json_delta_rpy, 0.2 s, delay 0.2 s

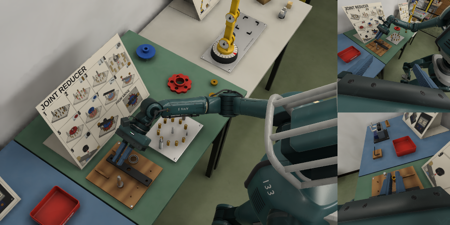R 575 -63 110, 35 76 -55, 91 -42 0, 10. L 368 266 321, 13 -85 -51, -99 -13 -3, 110. Base. Camera 303 569 1363, 10 -57 -82, -97 -24 4

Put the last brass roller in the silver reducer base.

{"right": {"position": {"x": -31.3, "y": -34.8, "z": 1.4}, "rotation": {"roll": 0.3, "pitch": 0.3, "yaw": -6.2}, "grip": 0.00}}
